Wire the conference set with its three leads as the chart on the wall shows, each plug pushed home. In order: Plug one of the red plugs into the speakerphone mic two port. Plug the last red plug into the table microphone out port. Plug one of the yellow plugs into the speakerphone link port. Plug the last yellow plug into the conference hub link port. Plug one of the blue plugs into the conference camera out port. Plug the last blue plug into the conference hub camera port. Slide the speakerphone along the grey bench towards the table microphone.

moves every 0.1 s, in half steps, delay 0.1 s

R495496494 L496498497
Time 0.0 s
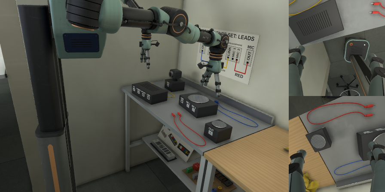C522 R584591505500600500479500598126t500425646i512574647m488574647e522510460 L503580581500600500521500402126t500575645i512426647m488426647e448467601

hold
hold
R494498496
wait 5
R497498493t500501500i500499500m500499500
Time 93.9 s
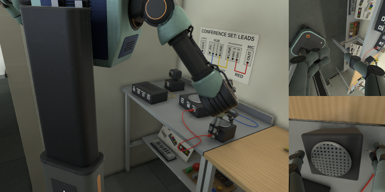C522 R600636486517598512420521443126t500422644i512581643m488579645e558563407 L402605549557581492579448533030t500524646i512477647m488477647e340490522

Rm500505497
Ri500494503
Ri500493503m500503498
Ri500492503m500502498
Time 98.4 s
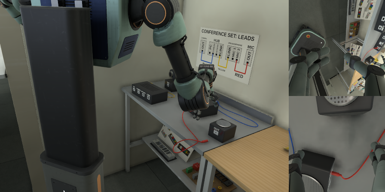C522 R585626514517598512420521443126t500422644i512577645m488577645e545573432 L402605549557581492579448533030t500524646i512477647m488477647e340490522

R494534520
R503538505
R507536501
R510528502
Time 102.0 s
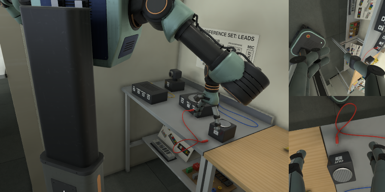C522 R574617472501600500461500592126t500425645i512574647m488574647e569545393 L402605549557581492579448533030t500524646i512477647m488477647e340490522

hold
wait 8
R506520499t500505500i500496500m500496500
R509544500t500512500i500488500m500488500
R504568500t500512500m500488500
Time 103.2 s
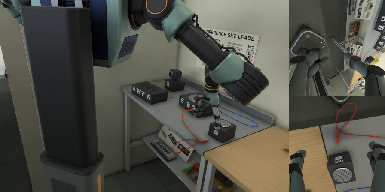C522 R575619472501600500461500592126t500426646i512573647m488573647e568547393 L402605549558581492579448533030t500524646i512477647m488477647e340490522

R498578496t500510500i500489500m500489500
R494568496500500500500t500507500i500489500m500489500
R493544494t500506500i500489500m500489500
R496522495500500500500t500505500i500489500m500489500
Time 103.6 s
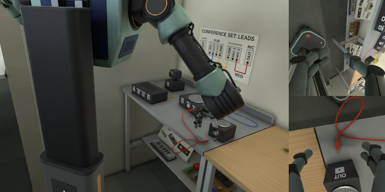C522 R575634472500600500461500592101t500440646i512558647m488557647e556560396 L402605549557581492579448533030t500524646i512477647m488477647e340490522

Rt500506500i500489499m500489498
Rt500507499i500489494m500489493
Rt500508499i500488489m500488488
Rt500509498i500488485m500488486
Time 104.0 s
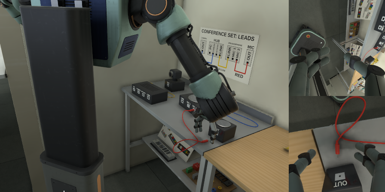C522 R575637472500600500461500592079t500447646i512543645m488543645e554561397 L402605549558581492579448533030t500524646i512477647m488477647e340490522

Rt500509495i500489489m500489490
Rt500509492i500490494m500490495
Rt500510488i500490498m500490498
Rt500511489i500495500m500495500
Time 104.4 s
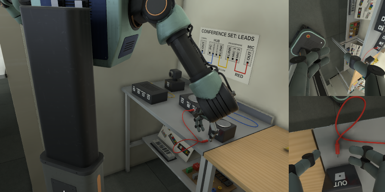C522 R575637471500600500461500592053t500459641i512529631m488528631e554561396 L402605549558581492579448533030t500524646i512477647m488477647e340490522

Rt500510493i500495500m500495500
Rt500507497i500496500m500497500
Rt500506499i500497500
Rt500505500
